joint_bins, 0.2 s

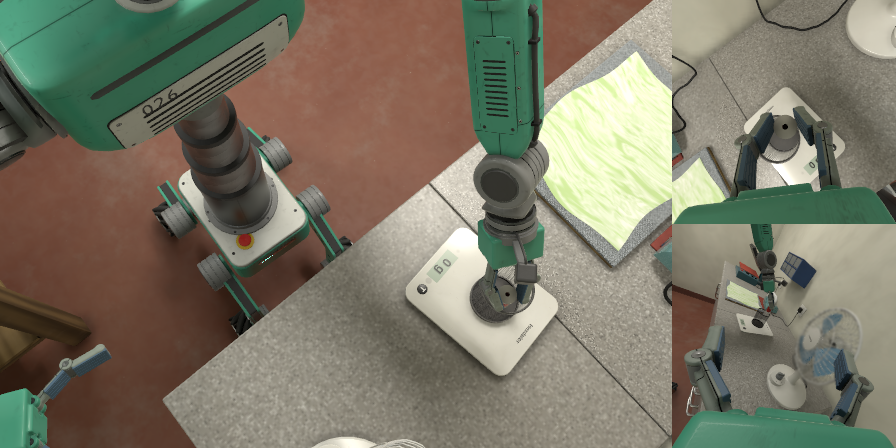R joints 152 14 -34 120 78 -98 7, 432 -324 1197, 36 93 -7, 88 -32 35, 116. L joints 143 1 11 105 29 -4 137, 613 170 1052, 55 -22 -80, -36 -93 0, 25. Torso joints 344. Camera 598 -127 1917, -25 18 -95, 60 80 0

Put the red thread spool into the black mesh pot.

128 128 128 128 128 128 128 255 130 136 125 133 126 130 123 0 128
